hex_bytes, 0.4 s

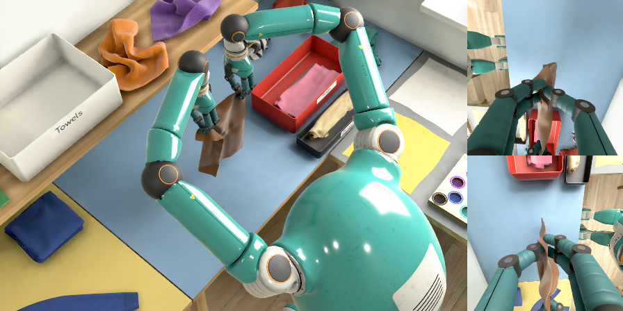R -31 1299 1123, 3 100 -3, 76 -4 -65, 0, tips 0 -5 146, 12 5 147, -12 4 148. L -132 1299 1005, 2 100 -1, -76 2 64, 0, tips 0 5 144, 12 -7 146, -12 -7 146. Base. Camera 1614, -3 82 57, 100 4 0

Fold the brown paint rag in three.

79873A81E800800800FF08008008008008008008008008008D18CC82A800800800FF0800800800800800800800800800800800800
